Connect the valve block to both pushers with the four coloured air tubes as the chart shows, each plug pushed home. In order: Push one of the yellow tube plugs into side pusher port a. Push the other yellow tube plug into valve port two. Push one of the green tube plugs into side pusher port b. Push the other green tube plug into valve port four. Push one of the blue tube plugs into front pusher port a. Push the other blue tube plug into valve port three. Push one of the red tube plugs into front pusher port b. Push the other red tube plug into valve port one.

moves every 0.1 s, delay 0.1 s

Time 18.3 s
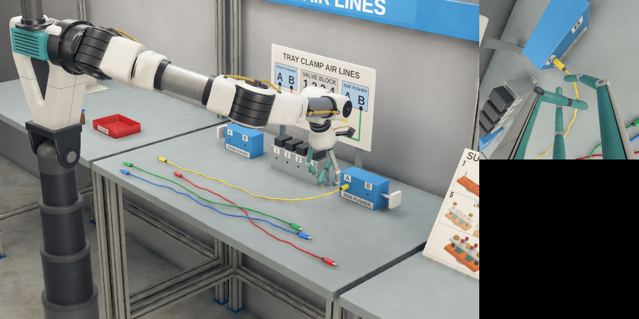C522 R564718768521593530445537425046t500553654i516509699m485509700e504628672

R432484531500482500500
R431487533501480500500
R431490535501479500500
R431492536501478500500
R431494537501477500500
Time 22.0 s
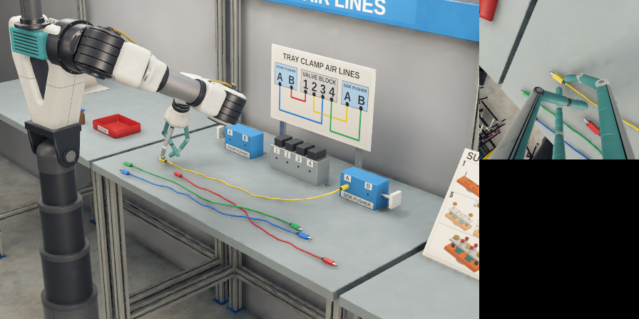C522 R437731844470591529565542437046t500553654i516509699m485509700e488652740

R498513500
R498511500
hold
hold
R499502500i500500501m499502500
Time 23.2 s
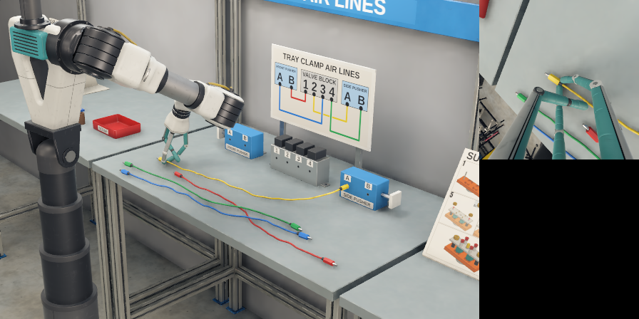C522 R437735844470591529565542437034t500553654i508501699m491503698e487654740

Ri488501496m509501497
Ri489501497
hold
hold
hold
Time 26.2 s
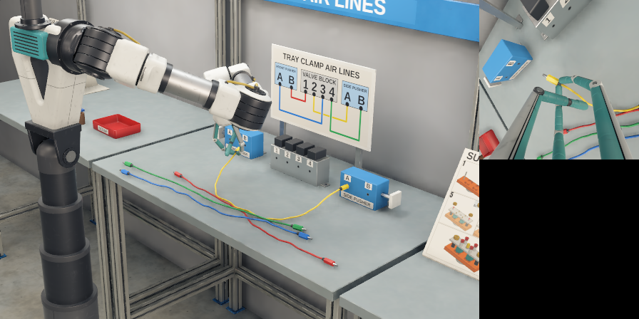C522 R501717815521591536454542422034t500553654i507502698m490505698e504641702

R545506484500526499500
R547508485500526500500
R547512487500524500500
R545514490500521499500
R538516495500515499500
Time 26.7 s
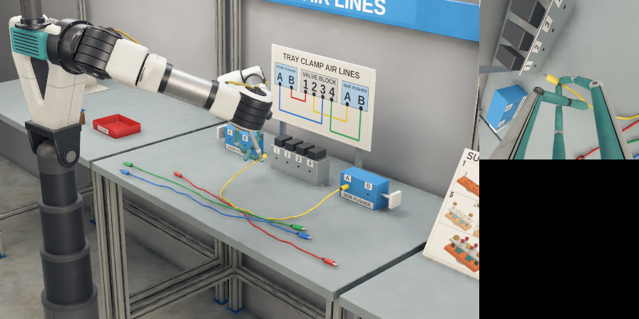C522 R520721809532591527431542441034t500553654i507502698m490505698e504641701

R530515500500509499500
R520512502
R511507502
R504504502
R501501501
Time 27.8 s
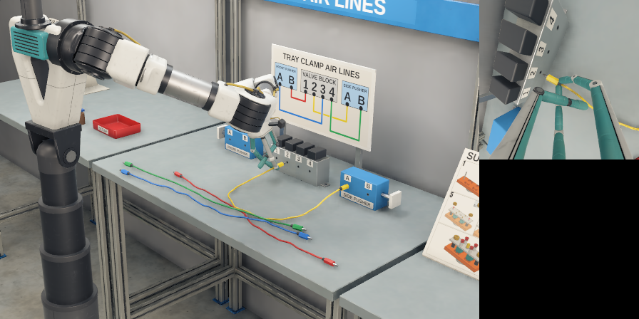C522 R529726809534591523426541447034t500553654i507502698m490505698e503643705

hold
R501497503
R502498502
R502498503
R503498505
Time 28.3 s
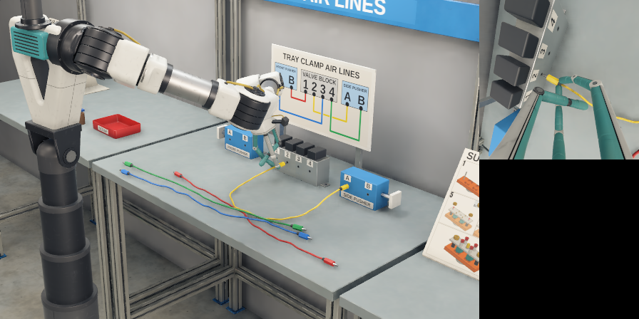C522 R530726810531593520423537448034t500553654i507502698m490505698e503643708

R504497506
R506496507
R508495508
R509495510
R510495511
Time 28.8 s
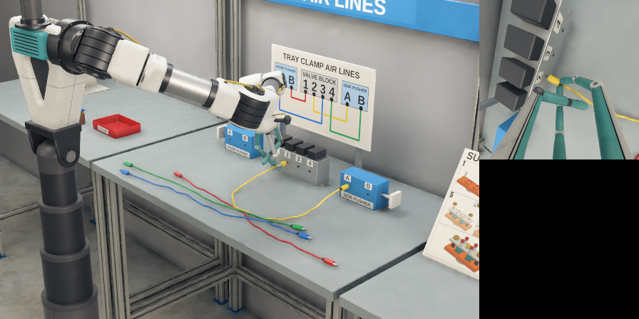C522 R532725812530593520423536448037t500553654i507506699m491509698e503643710

R510495511
R511495511
R511495511i488491495
R510496510i488488495m508488496
R509496508i488486495m507486497
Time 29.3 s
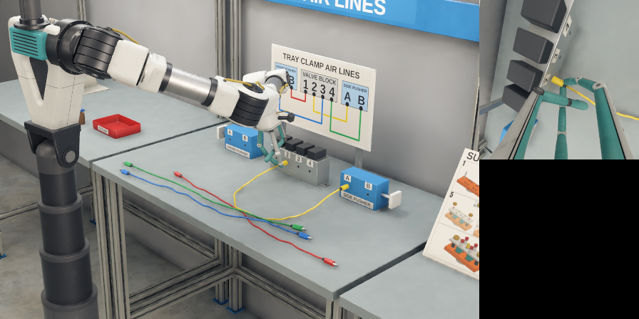C522 R535724815530593519423535448044t500553654i509513700m492515698e502642714

Rm506486497
Ri487488495m508488496
hold
R505497506
hold
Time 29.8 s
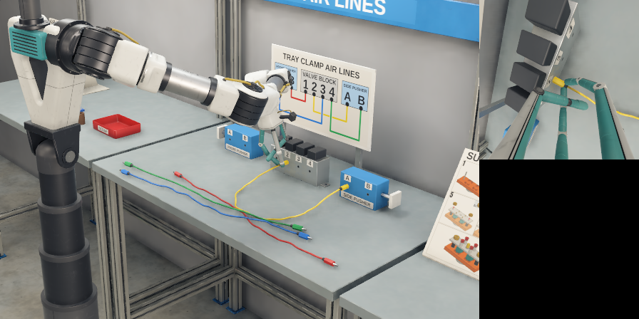C522 R536724815530594519423535447047t500553654i509515700m492518698e502642714

hold
R501498502
R497500498
R493501494
R491502492
R492501493
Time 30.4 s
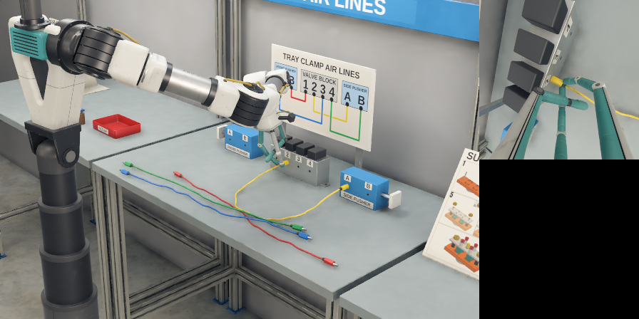C522 R534725814530593519423536448039t500553654i508508700m491510698e503642712

Ri488495496m509494497
Ri489499497m510498497
Rm510500497
Ri490501497
hold
Ri509505500m493504500
Ri509505499m490506499
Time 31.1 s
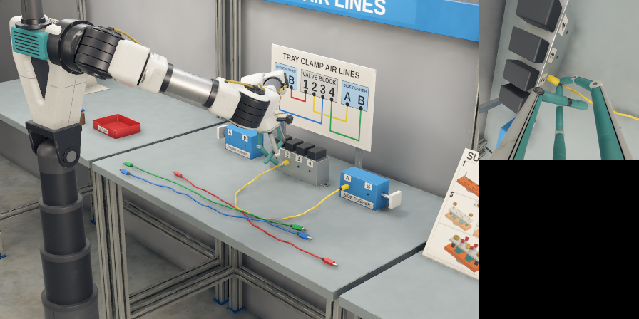C522 R533725813531593520423537448036t500553654i507505700m490507698e503643710

Ri508504498
Ri505502500m496501501
Ri501500501m501498502
Rm503497502
hold
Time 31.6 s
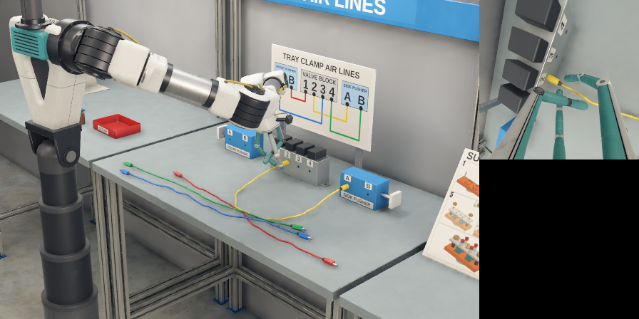C522 R533725813531593520423537448049t500553654i517510699m482511698e503643710

Ri499499500m502499501
hold
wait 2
R495491495
R492483488500502499500
R490475475500506499500
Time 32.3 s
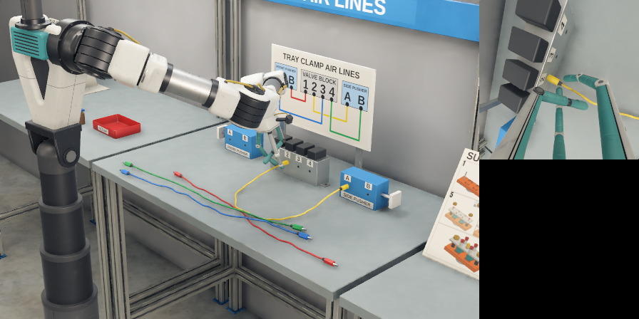C522 R533724812531593520423537448046t500553654i515509699m485509700e503642709

R490472463500511499500
R492474451500517500500
R494477443500521500500
R497482438500523499500
R499487437500524499500
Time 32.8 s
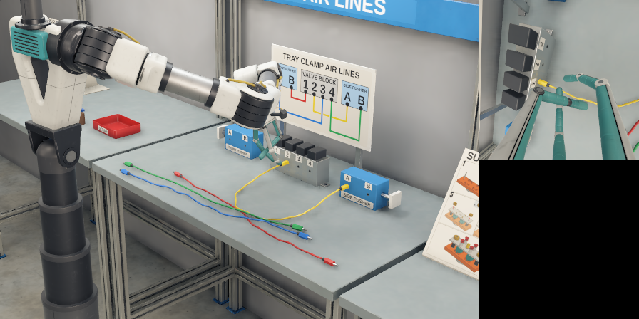C522 R530715796535593515415538463046t500553654i515509699m485509700e505637694

R501491438500525499500
R502493440500525499500e499487462
R503496441500525499500e498487464
R504499442500525499500
R504501442500525499500
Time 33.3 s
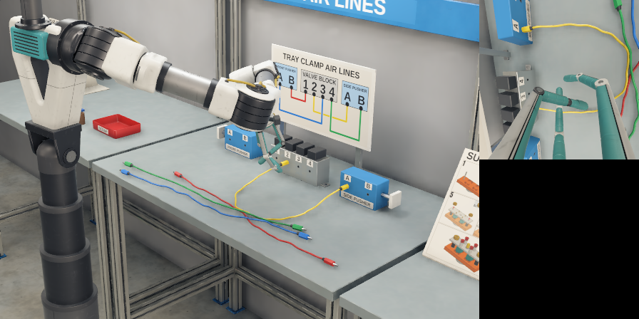C522 R532712771539592503408539493046t500553654i515509699m485509700e505633679

R505503442499526499500
R505505442499526499500
R506508441499525499500
R507512439499525499500
R508515438499524499500
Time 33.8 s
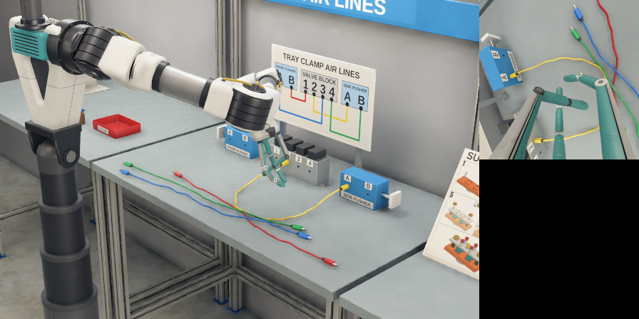C522 R534715747539591489412540524046t500553654i515509699m485509700e502629667

R507520442499523499500
R507524448499520499500
R505526460500515499500
R504525472500509499500
R501519484
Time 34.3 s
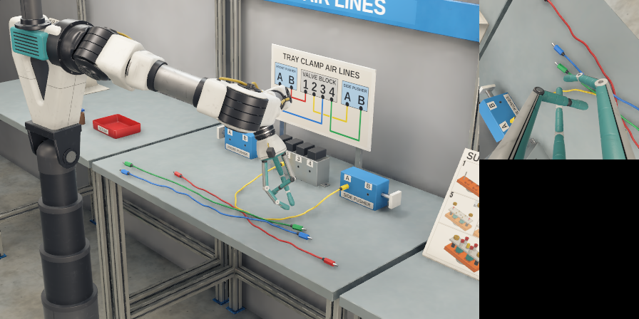C522 R537723726536591478422542547046t500553654i515509699m485509700e499627658

R500512492
R499506496
hold
R498501500
hold
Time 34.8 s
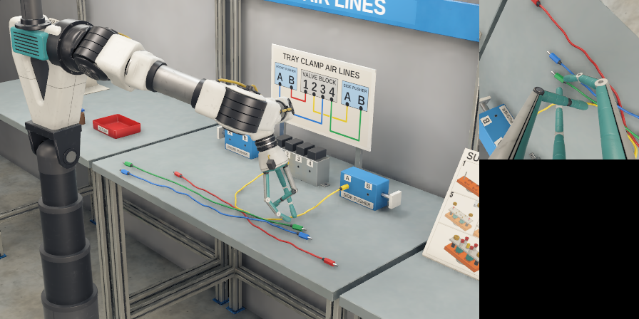C522 R537728723535591478423542548046t500553654i515509699m485509700e499627658

hold
hold
hold
R498504500
R498509501
R498514501
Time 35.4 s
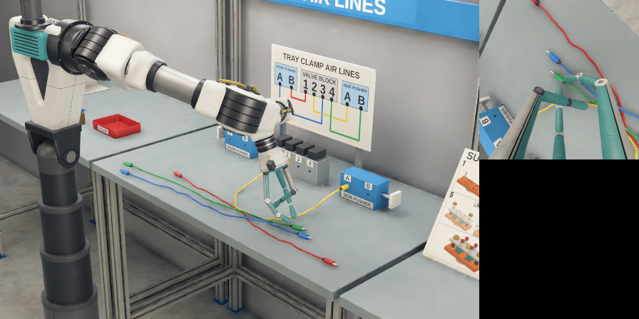C522 R537729723535591478423542548046t500553654i515509699m485509700e499628658

R498515501
R498513500
R498510500
R499506500
hold
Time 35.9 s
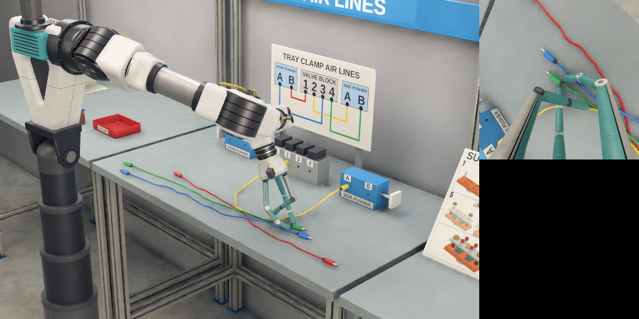C522 R537734724535591478423542548045t500553654i516508699m485508699e499631660

Ri500501501
Ri499502501m499502501
Ri499504502m498503502
Ri499505502m497504502
Ri488497500m511496500
Ri481492493m519491493
Ri485493493m516492493
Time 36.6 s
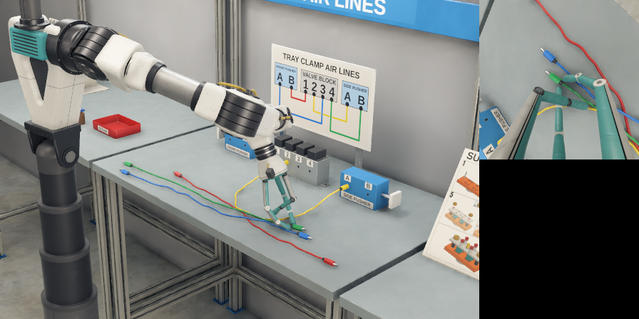C522 R537735724535591478423542548037t500553654i509506700m490506699e499631660

Ri491499496m511498495
Ri490502497m510501497
hold
Ri490500497
hold
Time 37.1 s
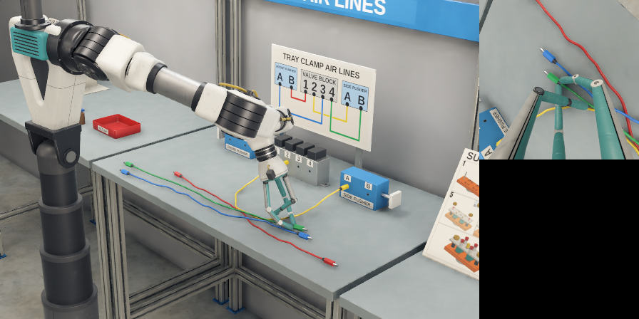C522 R537735723535591478423542548034t500553654i508503698m492503698e499631660

hold
hold
R499491501500499500500
R502483501500496500500
R507475503500491499500
R513471504500485499500
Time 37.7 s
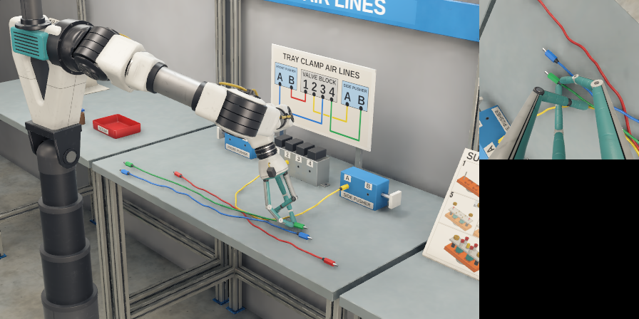C522 R538732724536591479422542546034t500553654i508504698m492504698e499629659

R520472507500480500500
R524475508500477500500
R528480510500475500500
R529483510500474500500
R530486510500474499500
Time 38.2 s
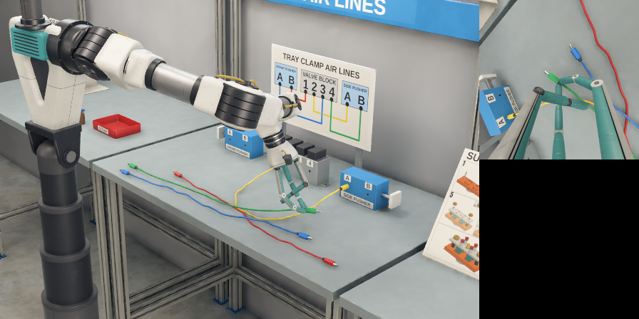C522 R548723728541591490412542520034t500553654i508504698m492504698e498623654

R529489511500474499500
R529492511500474499500
R529494511501474500500
R529496511501474500500
R530497511501474500500
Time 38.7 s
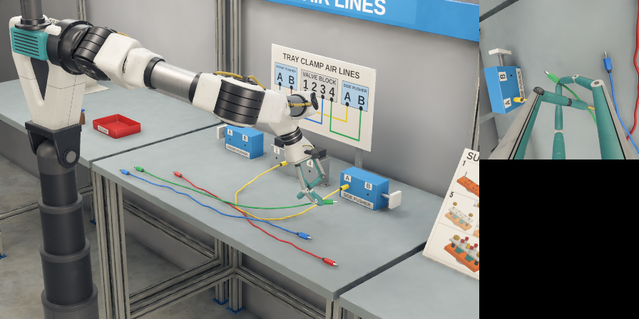C522 R560720733541591505410542489034t500553654i508504698m492504698e498621653

R530498512500474500500
R531499513500474499500
R531501514500474499500e504506510
R532503514501474499500
R533505515501475499500
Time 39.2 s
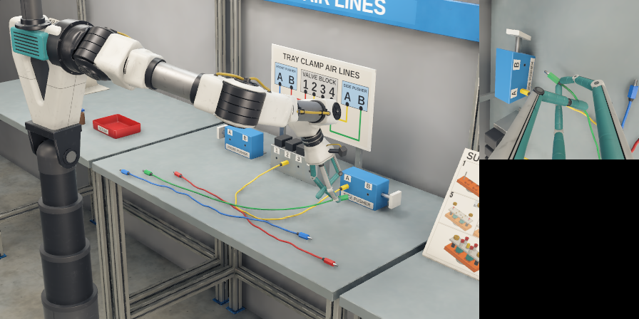C522 R572721739537591518419541459034t500553654i508504698m492504698e499622656

R532508516501476499500
R529510516501481499500
R523510515500486499500
R515508511500492499500
R508505507
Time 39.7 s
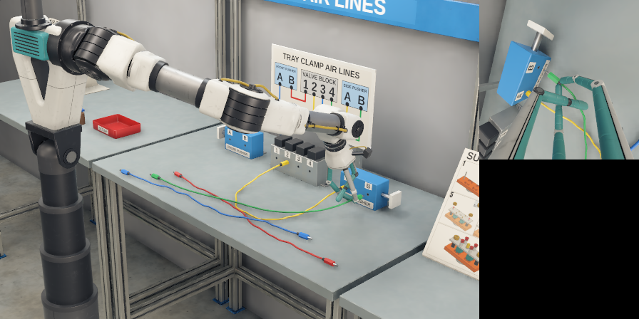C522 R583725745531591527431542441034t500553654i508504698m492504698e501629664

R503502504
hold
R500499501
hold
hold
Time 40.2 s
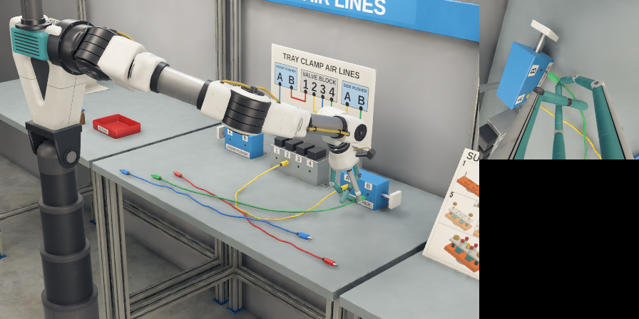C522 R585726746532591528432542440034t500553654i508504698m492504698e502630666

hold
R499496501499495501500
R501494502499491502500
R502494502499491502500
R502496502
R501497503
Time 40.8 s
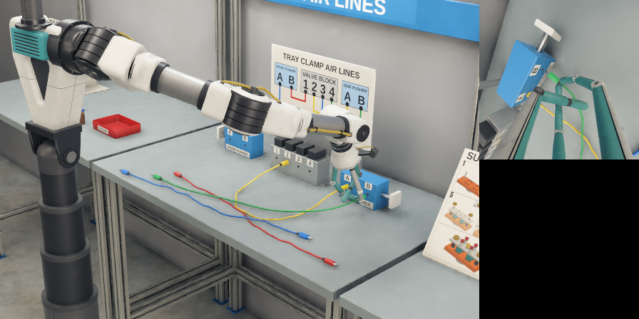C522 R585725747528592529436540434034t500553654i508504698m492504698e502631667

R501497503
R502497504
R503497504
R505497505
R506496507
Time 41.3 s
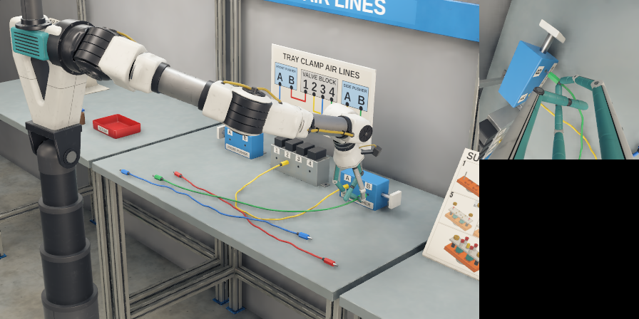C522 R587725748527592529437540434035t500553654i508504698m492504698e503632670

R507495509
R508495510
R510494511
R510495511
R510495512500500499500
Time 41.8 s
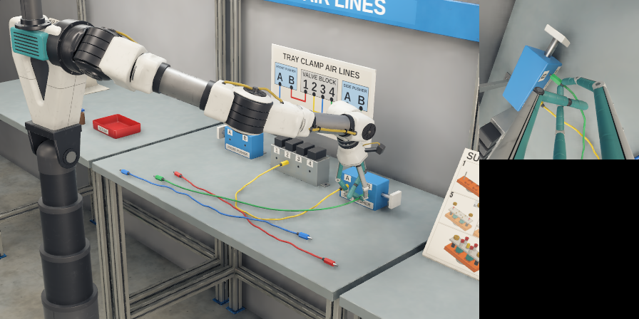C522 R589724750527592529437539433041t500553654i507511698m491511699e504633674

R509495511
R509495511i492489496m512488495
Ri493487496m512486495
R506496509i492487496m512487495
hold
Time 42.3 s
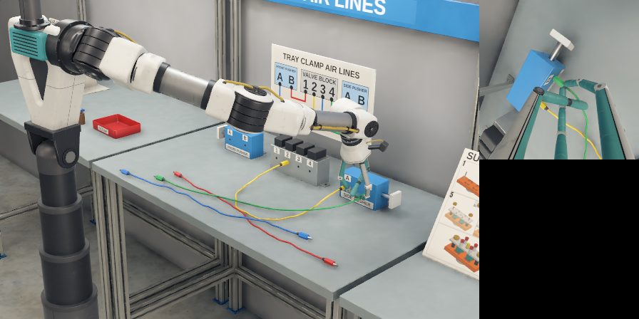C522 R591724752526592528436538433046t500553654i506515698m489515699e504634678

hold
hold
R500497503
R496499499
R492500496
R490501493
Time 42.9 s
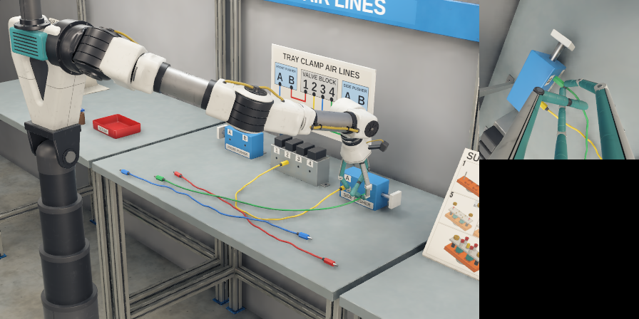C522 R591724752527592528437539433044t500553654i506514698m489514699e504633676

R491500494
Ri491495497m511496496
Ri489498496m510499497
Ri487499496m510501497
Ri486498495
